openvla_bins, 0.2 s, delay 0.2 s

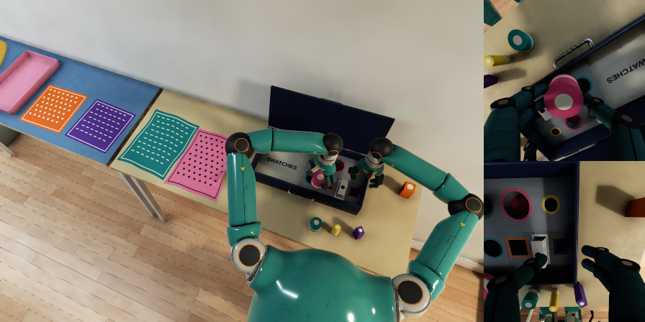R 468 74 1321, 5 49 87, 93 28 -22, 52, tips 0 -35 145, 12 34 146, -12 34 147. L 299 64 1310, 4 51 86, -54 -72 44, 49, tips 0 33 145, 12 -32 147, -12 -32 146. Base. Camera 1329, -4 -50 -87

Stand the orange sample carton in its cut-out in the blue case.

165 128 126 128 128 129 109 128 128 128 128 128 128 128 128 128 153 104 142 128 124 123 68 128 128 128 128 128 128 128 128 128 128 128 128
